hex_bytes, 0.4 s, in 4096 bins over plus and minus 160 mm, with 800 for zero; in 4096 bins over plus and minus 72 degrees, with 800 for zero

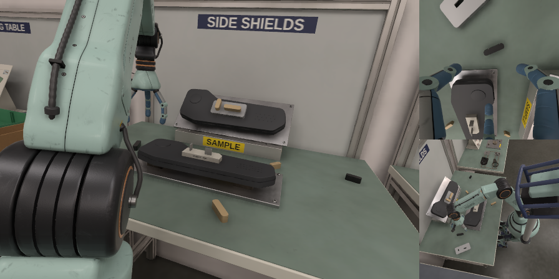R -195 194 768, 0 100 -1, 79 1 62, 108, tips 0 -63 147, 54 31 147, -54 31 147. Base. Camera 317, 2 32 95, 100 -8 0

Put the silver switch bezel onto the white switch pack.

AE84D89CE7FA7FE9913B8800800800800800800800800800800800800
